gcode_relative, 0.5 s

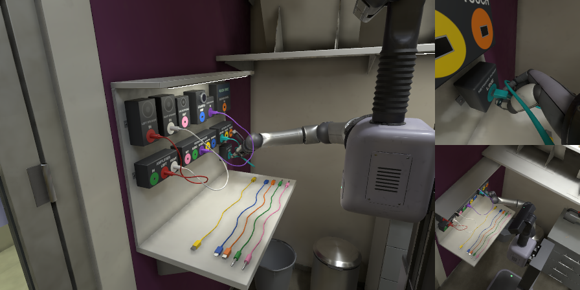R 601 -441 105, 75 -1 -66, -8 -100 -6, 9, tips 13 24 104, 13 55 105, 6 36 61, -8 34 54. Base. Camera 144 675 534, 42 -86 -30, -90 -43 -4

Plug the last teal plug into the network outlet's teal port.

G91 G1 X-8.6 Y0.7 Z-1.1 A0.0 B0.0 C0.0 S0.0
M100 (thumb) 0.4 19.4 -5.9
M100 (index) 2.1 -16.5 -4.7
M100 (middle) -0.2 -0.3 -2.2
M100 (ring) 0.0 0.0 -3.2
